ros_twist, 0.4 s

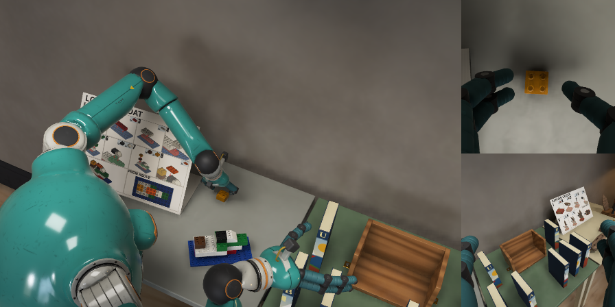R 427 -381 536, 98 7 -21, 6 -100 -4, 126, tips 0 -75 146, 12 74 147, -12 74 147. L 519 266 59, 38 28 -88, 60 -80 0, 51, tips 0 35 145, 12 -34 147, -12 -34 147. Base. Camera -76 -911 1439, 34 65 -68, 91 -41 6

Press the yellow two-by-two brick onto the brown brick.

right_twist: {linear: {x: 0.000, y: 0.000, z: 0.000}, angular: {x: 0.00, y: 0.00, z: 0.00}}
right_gripper: {position: 0.126}
right_thumb: {thumb_x: 0.000, thumb_y: 0.000, thumb_z: 0.000}
right_index: {index_x: 0.000, index_y: 0.000, index_z: 0.000}
right_middle: {middle_x: 0.000, middle_y: 0.000, middle_z: 0.000}
left_twist: {linear: {x: 0.010, y: 0.006, z: -0.038}, angular: {x: -0.11, y: 0.27, z: -0.02}}
left_gripper: {position: 0.050}
left_thumb: {thumb_x: 0.000, thumb_y: -0.005, thumb_z: 0.000}
left_index: {index_x: 0.000, index_y: 0.007, index_z: 0.000}
left_middle: {middle_x: 0.000, middle_y: 0.006, middle_z: 0.000}
cmd_vel: {linear: {x: 0.000, y: 0.000}, angular: {z: 0.000}}
